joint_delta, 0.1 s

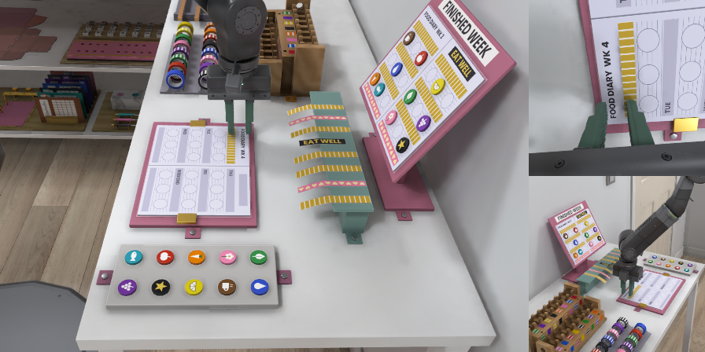R joints -19 55 81 -1 43 118, 597 114 30, 2 0 -100, -99 15 -2, 22. Torso joints 479. Camera 482 -629 564, 17 73 -66, 98 -18 5

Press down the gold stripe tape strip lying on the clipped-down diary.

R500509499500491500500
